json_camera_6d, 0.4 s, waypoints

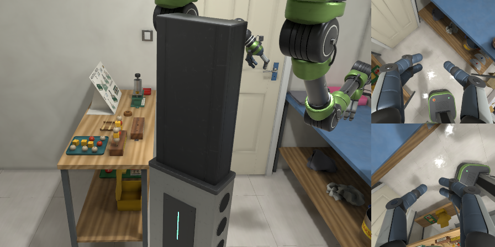R 742 -36 1475, -4 91 42, -44 36 -82, 23, tips 0 -21 145, 12 20 146, -12 20 146. L 371 -293 1633, 37 58 72, 71 33 -63, 42, tips 0 30 145, 12 -29 147, -12 -29 147. Base. Camera 904, 4 -91 -42
{"right": {"position": [0.742, -0.036, 1.475], "rotation": [0.899, 0.217, -0.381, -0.436, 0.363, -0.823], "gripper": 0.023, "thumb": [0.000, -0.021, 0.145], "index": [0.012, 0.020, 0.146], "middle": [-0.012, 0.020, 0.146]}, "left": {"position": [0.371, -0.293, 1.633], "rotation": [0.601, -0.744, 0.291, 0.707, 0.326, -0.627], "gripper": 0.042, "thumb": [0.000, 0.030, 0.145], "index": [0.012, -0.029, 0.147], "middle": [-0.012, -0.029, 0.147]}, "base": [0.000, 0.000, 0.000]}

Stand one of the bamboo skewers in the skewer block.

{"right": {"position": [0.743, -0.036, 1.475], "rotation": [0.899, 0.217, -0.381, -0.436, 0.364, -0.823], "gripper": 0.023, "thumb": [0.000, -0.021, 0.145], "index": [0.012, 0.020, 0.147], "middle": [-0.012, 0.020, 0.147]}, "left": {"position": [0.372, -0.293, 1.633], "rotation": [0.601, -0.744, 0.291, 0.707, 0.327, -0.627], "gripper": 0.042, "thumb": [0.000, 0.030, 0.146], "index": [0.012, -0.029, 0.147], "middle": [-0.012, -0.029, 0.147]}, "base": [0.057, -0.055, 0.260]}
